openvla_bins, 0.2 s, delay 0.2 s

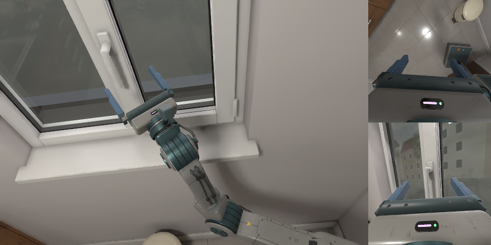R -129 -97 667, -57 -78 27, 82 -51 26, 110. L -356 680 458, 13 61 78, 66 -64 39, 110. Camera 1969, -13 -61 -78

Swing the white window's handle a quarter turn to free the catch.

114 120 147 131 142 148 218 128 128 128 128 128 128 255
